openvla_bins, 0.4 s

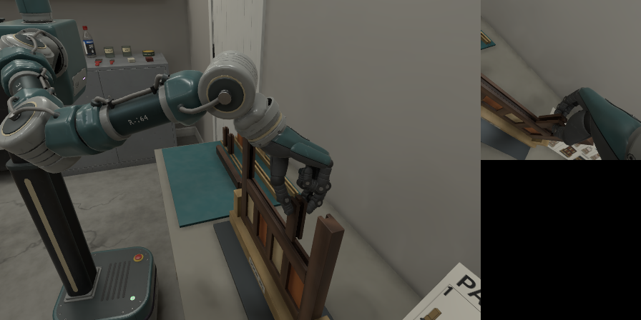R 94 71 457, 7 96 28, 95 -15 28, 15, tips 15 30 124, 23 59 125, 6 60 126, -10 42 56, -22 42 51. Base. Camera 571, 1 -86 -51

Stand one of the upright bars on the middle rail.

130 134 133 125 130 132 1 128 128 128 128 128 128 128 128 128 128 128 128 128 128 128 128 128 128
